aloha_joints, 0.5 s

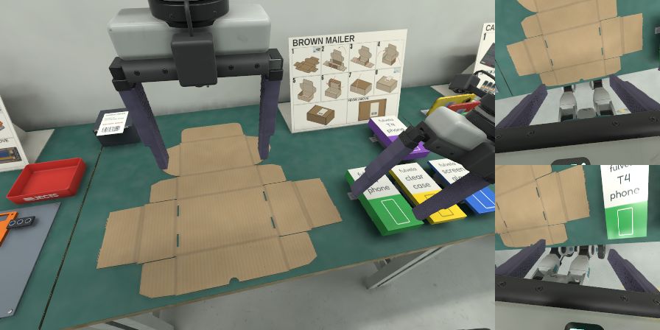R joints 52 86 -42 123 -70 87 -127, 336 -299 170, -1 36 -93, -27 -90 -35, 128. L joints 116 15 -86 96 -63 97 -96, 373 7 295, 0 0 -100, 0 -100 0, 128. Torso joints 346. Base. Camera 148 -11 513, 67 -9 -74, -13 -99 0
[2.033, 0.253, -1.506, 1.668, -1.104, 1.697, -1.681, 1.00, 0.906, 1.502, -0.738, 2.142, -1.214, 1.520, -2.223, 1.00, 0.346, 0.000, 0.000, 0.000]

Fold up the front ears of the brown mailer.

[2.030, 0.254, -1.508, 1.672, -1.107, 1.694, -1.679, 1.00, 1.358, 1.292, -1.212, 2.210, -1.295, 1.509, -2.106, 1.00, 0.348, 0.000, 0.000, 0.000]
